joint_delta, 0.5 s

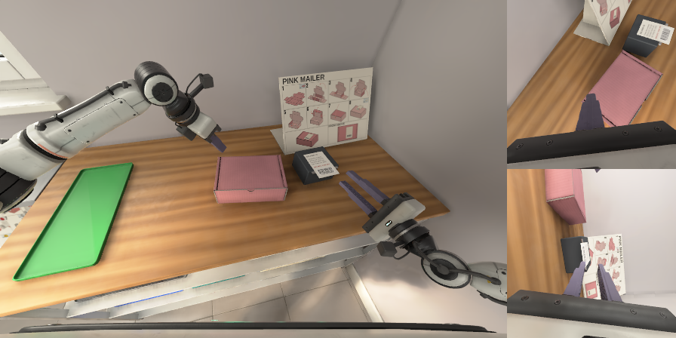R joints 61 85 -115 124 -77 -46 68, 467 -288 953, 93 34 -11, 19 -22 96, 30. L joints 74 37 -66 97 72 -79 15, 567 104 996, 34 -30 -89, -66 -75 0, 0. Torso joints 389. Base. Head 0 48. Camera 149 0 1357, 67 0 -74, 0 -100 0

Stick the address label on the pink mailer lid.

R513489511411297588567500 B500500500 E500500
